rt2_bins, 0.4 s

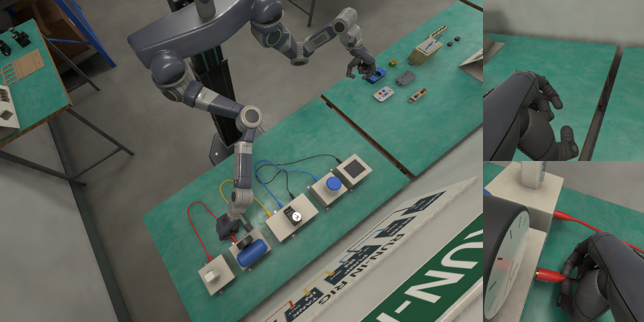R 590 -372 33, 34 -6 -94, -16 -99 0, 0, tips 14 39 106, 19 54 107, 7 45 63, -10 43 56, -22 42 51. L 404 443 231, 26 -27 -93, -73 -69 0, 14, tips 17 -26 107, 17 -67 108, 6 -43 74, -10 -40 66, -22 -39 59. Base. Camera 718 -278 1004, -37 13 -92, 57 82 -11

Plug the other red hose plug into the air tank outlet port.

0 128 128 128 128 128 128 255 128 128 128 128 128 128 128 128 128 128 128 128 128 128 128 128 128 128 128 128 128 218 128 128 128 128 128 128 128 128 128 128 128 128 128 128 128 128 128 128
